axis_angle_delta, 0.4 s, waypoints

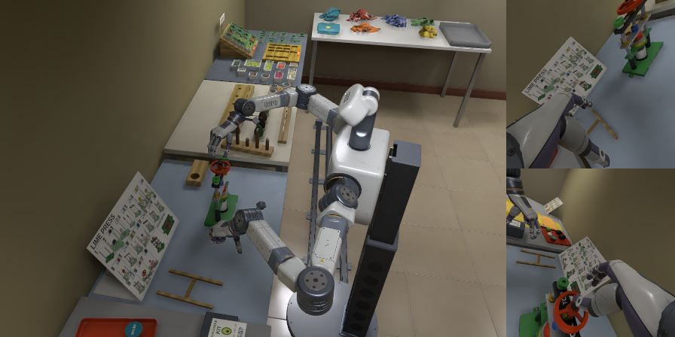R 596 -30 1094, 8 33 -94, 48 82 33, 38, tips 31 29 125, 25 85 126, 6 79 127, -10 39 69, -21 39 61. L 419 328 983, 0 0 -100, -97 26 0, 96, tips 15 10 124, 24 -100 126, 7 -104 125, -10 -40 66, -22 -39 59. Base. Camera 26 1223 2088, 25 -75 -62, -94 -33 2

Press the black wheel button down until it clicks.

right gripper: 2.6; thumb: 2.5 7.5 -5.1; index: 0.2 5.7 -2.7; middle: -0.2 6.9 -2.0; ring: -0.7 9.9 3.5; little: -1.9 8.0 2.8
left thumb: 0.0 0.0 0.0; index: 0.0 -0.4 -0.1; middle: 0.0 0.0 0.0; ring: 0.0 0.0 -0.1; little: 0.0 0.0 0.0
base: 0.0 0.0 0.0
